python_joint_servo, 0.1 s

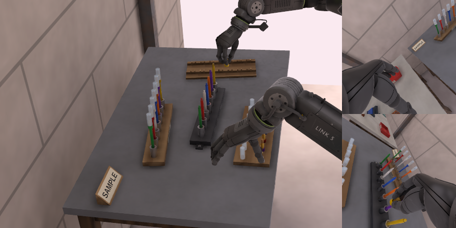R joints 43 70 -43 113 84 -56 -16, 495 -258 974, 12 2 -99, 65 76 9, 3, tips 13 32 104, 20 46 105, 5 49 106, -8 35 48, -18 35 43. L joints -66 73 94 125 88 -81 18, 363 437 1117, 0 0 -100, -100 0 0, 81, tips 13 10 103, 18 -89 104, 3 -90 105, -11 -90 102, -24 -88 86. Torso joints 725. Base. Camera 217 1435 1929, 23 -80 -56, -97 -22 -9
right.servo_j([0.747, 1.219, -0.744, 1.979, 1.462, -0.970, -0.279])
right.gripper.move(0.003)
right.move_thumb(0.013, 0.032, 0.104)
right.move_index(0.020, 0.046, 0.105)
right.move_middle(0.005, 0.049, 0.106)
right.move_ring(-0.008, 0.035, 0.048)
right.move_little(-0.018, 0.035, 0.043)
left.servo_j([-1.151, 1.271, 1.637, 2.185, 1.539, -1.410, 0.320])
left.gripper.move(0.081)
left.move_thumb(0.013, 0.010, 0.103)
left.move_index(0.018, -0.089, 0.104)
left.move_middle(0.003, -0.090, 0.105)
left.move_ring(-0.011, -0.090, 0.102)
left.move_little(-0.024, -0.088, 0.086)
torso.move(0.725)
base.move(0.000, 0.000, 0.000)

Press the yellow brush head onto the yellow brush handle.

right.servo_j([0.812, 1.133, -0.730, 1.763, 1.515, -1.018, -0.451])
right.gripper.move(0.000)
right.move_thumb(0.014, 0.041, 0.101)
right.move_index(0.019, 0.042, 0.103)
right.move_middle(0.005, 0.042, 0.102)
right.move_ring(-0.009, 0.036, 0.047)
right.move_little(-0.018, 0.034, 0.044)
